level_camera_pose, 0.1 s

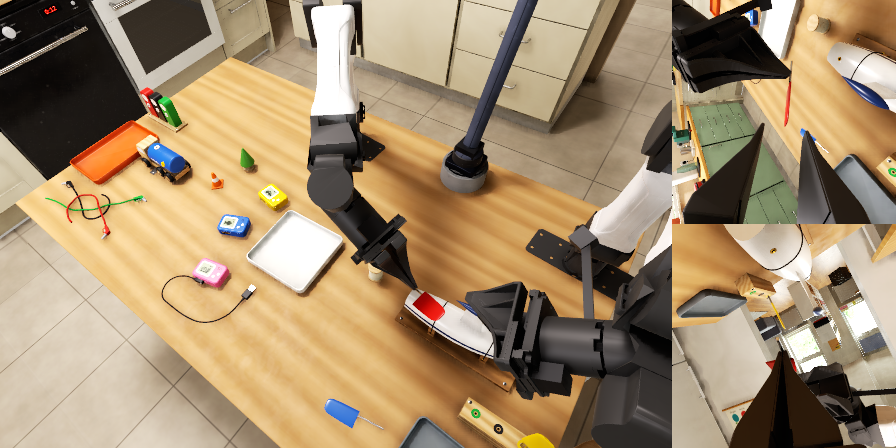R 70 556 295, 64 41 -65, 77 -28 58, 1. L 148 494 227, -74 58 35, 52 81 -26, 35. Camera 711, -6 80 60, 100 8 0
R518639324564541435577472558001 L537624307426558535552581474035

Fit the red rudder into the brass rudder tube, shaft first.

R517639324564541435577472558000 L533628307426556537551583475035
